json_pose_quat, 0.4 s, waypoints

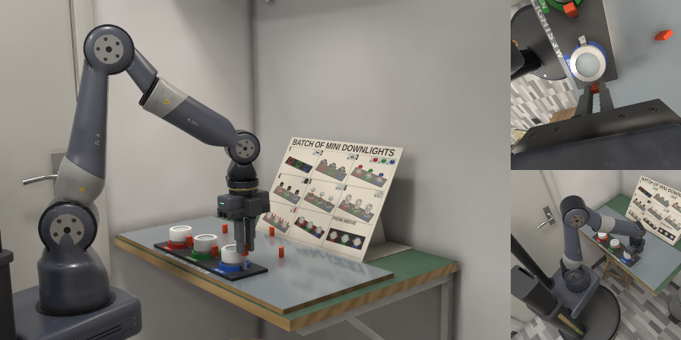R 340 -239 78, 0 0 -100, 97 -26 0, 14. Base. Camera -649 -1051 453, 78 61 -16, 61 -79 -3
{"arm": {"position": [0.340, -0.239, 0.078], "rotation": [0.001, 0.793, 0.609, -0.002], "gripper": 0.014}, "base": [0.000, 0.000, 0.000]}

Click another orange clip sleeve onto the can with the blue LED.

{"arm": {"position": [0.339, -0.239, 0.057], "rotation": [0.001, 0.793, 0.609, -0.001], "gripper": 0.000}}
